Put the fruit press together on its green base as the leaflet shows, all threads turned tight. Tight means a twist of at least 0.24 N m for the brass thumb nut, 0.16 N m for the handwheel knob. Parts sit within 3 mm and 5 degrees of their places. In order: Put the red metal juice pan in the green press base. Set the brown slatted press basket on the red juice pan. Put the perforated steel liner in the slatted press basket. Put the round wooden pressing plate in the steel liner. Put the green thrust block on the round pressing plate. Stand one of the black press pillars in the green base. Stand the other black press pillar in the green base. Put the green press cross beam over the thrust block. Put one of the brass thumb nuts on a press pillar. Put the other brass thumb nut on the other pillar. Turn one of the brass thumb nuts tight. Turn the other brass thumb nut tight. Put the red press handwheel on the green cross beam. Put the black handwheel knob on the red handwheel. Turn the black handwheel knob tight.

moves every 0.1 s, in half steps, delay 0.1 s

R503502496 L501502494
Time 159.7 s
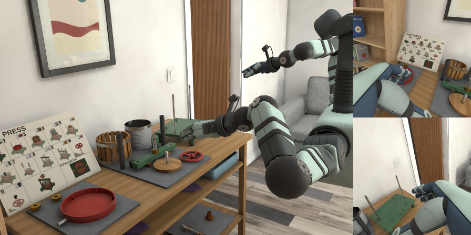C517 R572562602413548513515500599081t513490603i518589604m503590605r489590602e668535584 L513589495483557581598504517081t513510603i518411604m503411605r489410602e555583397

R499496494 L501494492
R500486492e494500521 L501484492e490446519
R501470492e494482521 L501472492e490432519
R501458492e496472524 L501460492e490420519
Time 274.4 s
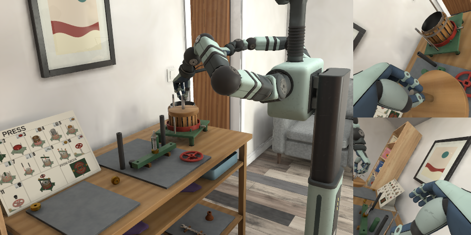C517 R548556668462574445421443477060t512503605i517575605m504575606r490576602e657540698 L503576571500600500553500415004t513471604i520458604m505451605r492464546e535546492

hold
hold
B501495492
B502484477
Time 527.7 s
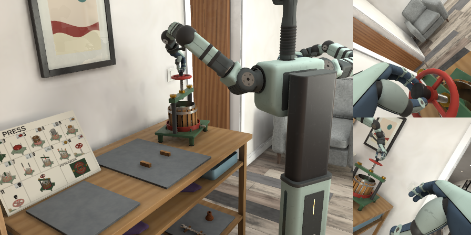C517 R650570712436575482425443533060t513503605i520576605m505576605r492534555e731566653 L502563673500600500445500417025t513478604i520441605m505442605r491465548e509518586

L501502494498608498500t500484495m500510496
L501502492498610498500t499483495i499510497
L502500488498604500500t497483495i499511497
L503500486498566500500t494482495
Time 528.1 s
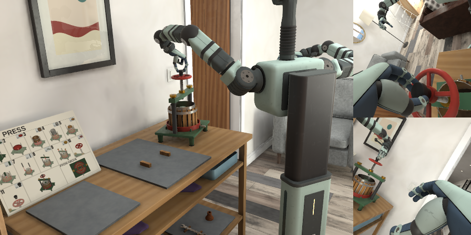C517 R650570712436575482425443533060t513503605i520576605m505576605r492534555e731566653 L502563674500600500402500480023t518478604i519441605m504444605r491464547e514518606

Lt493481494i500512497m501510496
Lt492480493
Lt491481493m501509496
Lt495487496i500508498m501507497
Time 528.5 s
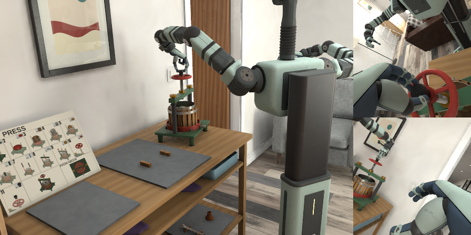C517 R650570712436575482425443533060t513503605i520576605m505576605r492534555e731566652 L502563673499600500400499498022t518478604i520442605m504444605r491464547e516519612

L500500490500506500500t498495499i500503499m501502499
L500500490500508500500t501500500i500499500m501500500
L500500490498510498500t500501500m500499500
L500500492498502498500i499499500
L499502496500468500500t500501500i500498500m500500499
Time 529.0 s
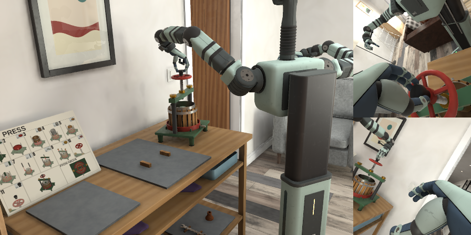C517 R651570712436575482425443533060t513503605i520576605m505576605r492534555e731566652 L502563673500600500400500503026t519479604i520441605m504442605r491464547e516520613

L498502498500432502500t500503500i500496500m500498500
L497500495500416502500t498508500i500494500m501493500r500501502
L497498495502414500500t496507500m501492500r500501504
L496498497502412500500t496504500i500498500m502494500r500501504
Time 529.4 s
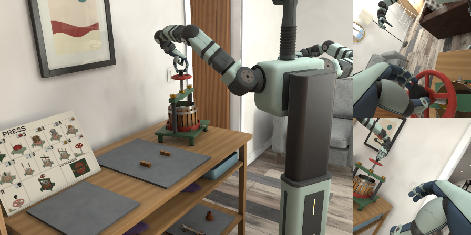C517 R650570712436575482425443533060t513503605i520576605m505576605r492534555e731566653 L502564673500600499407499463032t518483604i519437605m504439605r491464547e514517603

L498498498502412500500t496497500i501501500m501502500r500501507e475510428
L500498498502412502500t497494500i501505500m501508500
L498498498502420502500i500509500m500511500
L500496498502450500500t499496500i500504500m500504500
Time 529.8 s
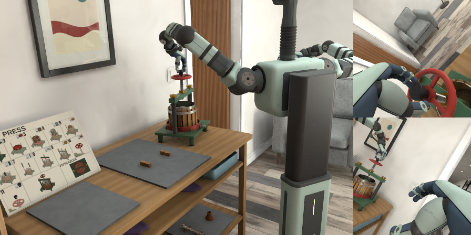C517 R650570712436575482425443533060t513503605i520576605m505576605r492534555e731566653 L502564672500600499449500414035t513484604i520436605m505437605r491466555e509518587

L498498498500486500500t500497500i500498500m500498500
L496500497500504500500t500497500
L496500497500510500500t500497500
L498500498500510500500t500501500i499500500m500501500
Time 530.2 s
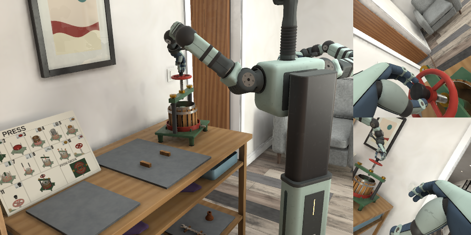C517 R650570712436575482425443533060t513503605i520576605m505576605r492534555e731566653 L502563673500600500467500406029t513479604i520437605m505438605r491466556e508518583

L500500498500512500500t501487497i499508499m500509498r500500499
L500498498500528500500t503473489i498516496m499516494r500500497
L500498498500544500500t504464482i498521494m499519492
L501500496500552500500t504466483
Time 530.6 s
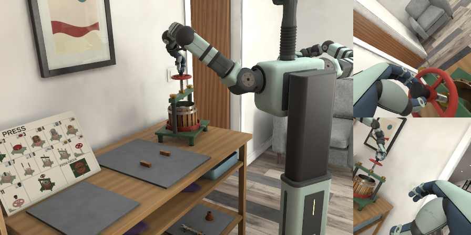C517 R650570712436575482425443533060t513503605i520576605m505576605r492534555e731566653 L502564673500600499456500410024t513476604i520439605m505440605r491466555e508518585

L503500496500552500500t502466483i498521494m500517493r500500498
L505498495500552500500r500500498
L505498493498554500500t497467482i499522493r500500498
L508500491498554500500t494467483r500500498
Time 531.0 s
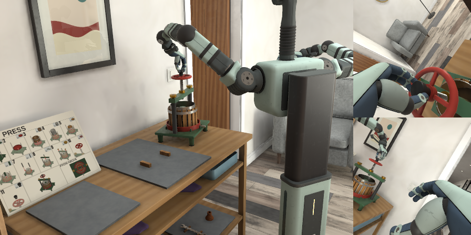C517 R650570712436575482425443533060t513503605i520576605m505576605r492534555e731566653 L501564673500600500429500430021t520475603i519438605m503443604r491466552e511517594

L510500490498556498500t491469484m502513494r500500498
L509498487500556498500t488470485m502511495r500499498
L509498487498556500500t486472486i499520494m502510495r500499498
L509498485498556500500t482475488i499518495m502508496r500499498
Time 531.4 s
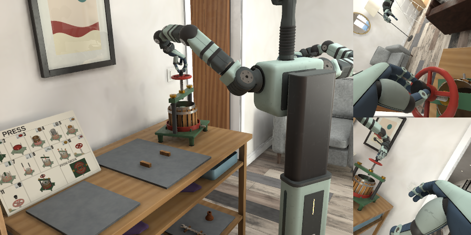C517 R650570712436575482425443533060t513503605i520576605m505576605r492534555e731566652 L501564674500600500406500466018t527472602i519438605m503446604r491465549e514517604

L509498483498554500500t479477489i500516496m503506497
L509498483498536498500t479479491m503504497r500499499
L508498481498518498500t489482493i500515497
Lt488484494i500514497m503502498
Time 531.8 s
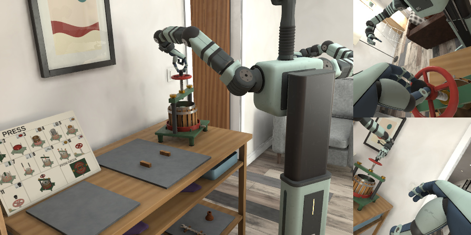C517 R650570713436575482425443533060t513503605i520576605m505576605r492534555e731567652 L501564675499600500400499496015t529471602i519438605m502450604r491464547e516519612

Lt487486495m503501498
L508496479498504500500t494490497i500510498m501501498
Lt496496500i500503500m500500499
Lt499500500i500499500m500499500
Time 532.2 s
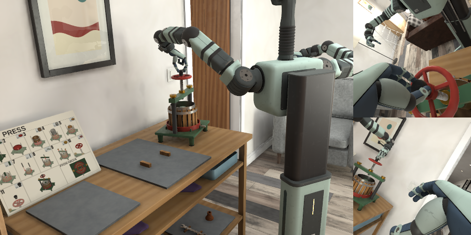C517 R650570713436575482425443533060t513503605i520576605m505576605r492534555e731567652 L501564675500600501400500498015t531471601i519438605m503450603r491464547e516519612

Lt499500500
Lt499501500i500499500m500497500
Li500499500
Lt499503500i500497500m500494500
Lt493511502i500493500m501486501r500501502
Lt488516503i501491500m504479502r500501504
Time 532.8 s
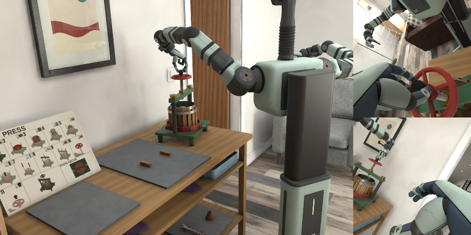C517 R650570713436575482425443533060t513503605i520576605m505576605r492534555e731567652 L501564674499600500400499499018t531473602i519435605m501450603r491464547e516519612

Lt488513502i501494500m505479501r500501504
Lt489507501i501498500m505490501r500501505
Lt493503500i500501500m502500500r500501504
Lt495501500i500502500m500504501r500501504
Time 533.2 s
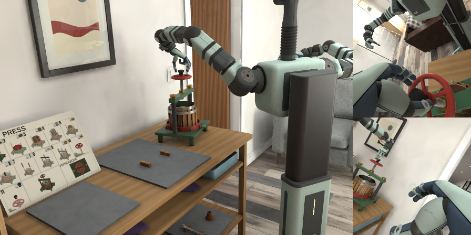C517 R651569710436575483425443532060t513503605i520576605m505576605r492534555e731566652 L502563671500600500400500500048t518488604i520427605m505428605r491465552e516519612

Li500503500m499504500
Li500503500
Li500503500m500501500
Li500503500
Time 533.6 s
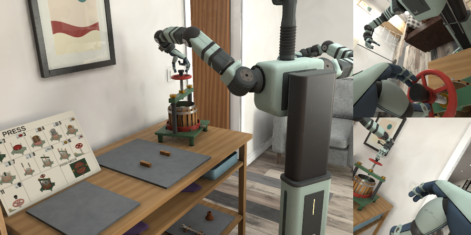C517 R650570712436575482425443533060t513503605i520576605m505576605r492534555e731566653 L502563673500600500400500500046t513489604i520430605m505432605r491466555e516520613

hold
hold
L500502502
hold
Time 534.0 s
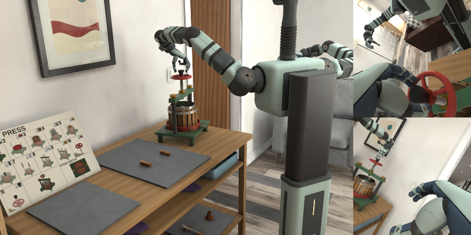C517 R650570712436575482425443533060t513503605i520576605m505576605r492534555e731566653 L502563672500600500400500500044t513489604i520432605m505432605r491466556e516520613

hold
hold
L499480494501486492500
L498462491501474484500t500502500i500498500m500498500
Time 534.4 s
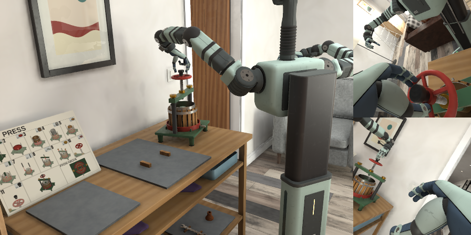C517 R650570712436575482425443533060t513503605i520576605m505576605r492534555e731566653 L502563673500600500400500500044t513489604i520433605m505432605r491466556e516520613

L496460479502468480500t500505500i500495500m500495500
L494468466502468480500t500509500i500491500m500492500
L494476454502468480500t500511500i500490500m500490500e477498441
L498482449502468480500i500492500m500492500
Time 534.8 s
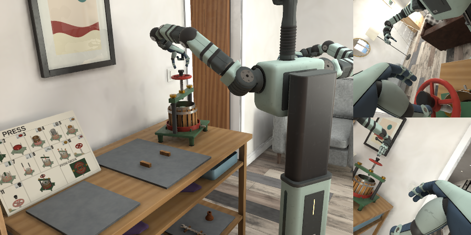C517 R650570712436575482425443533060t513503605i520576605m505576605r492534555e731566653 L502557670511599502402511481050t513492604i520429605m505429605r491466556e511520604

L498482449502468480500t500505500
L497482451501470482500
L497484451501470482500
L499484453502470480500
